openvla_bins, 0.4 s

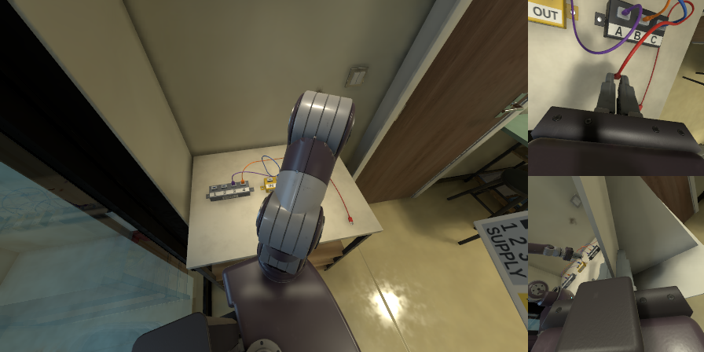R 585 369 239, 10 -63 77, 85 46 26, 7. L 195 28 759, 22 39 89, 95 -29 -11, 10. Base. Head 70 52. Camera 750, 0 -62 -79

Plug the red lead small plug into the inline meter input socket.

128 128 128 128 128 128 0 62 106 144 182 93 130 1 128 128 128 128 128
